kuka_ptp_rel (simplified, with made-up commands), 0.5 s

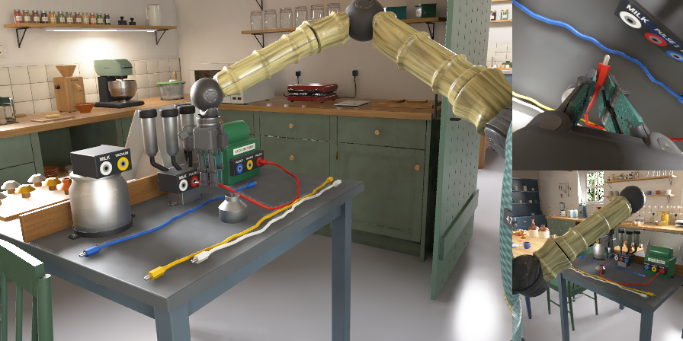R joints 139 46 23 92 -56 -65 42, 774 -463 94, 1 1 -100, -38 -93 -1, 16. Torso joints 535. Camera 626 769 433, 2 -97 -25, -100 -1 -4

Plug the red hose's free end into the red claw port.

PTP_REL {A1 0.91, A2 1.23, A3 -3.52, A4 -1.63, A5 0.69, A6 0.87, A7 7.31}
GRIP(0.1)
